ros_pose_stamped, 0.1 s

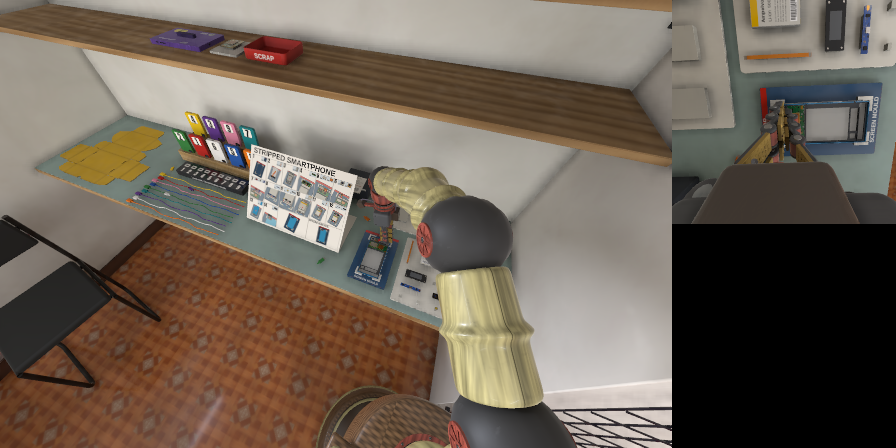R 580 340 850, 3 -19 -98, -99 -15 0, 0. Camera 41 234 1613, 52 31 -79, 52 -86 0
pose: {position: {x: 0.5799, y: 0.3398, z: 0.8499}, orientation: {x: 0.754, y: -0.650, z: 0.075, w: 0.063}}
gripper: {position: 0.0000}

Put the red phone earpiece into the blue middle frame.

pose: {position: {x: 0.5798, y: 0.3425, z: 0.8500}, orientation: {x: 0.754, y: -0.651, z: 0.066, w: 0.052}}
gripper: {position: 0.0001}
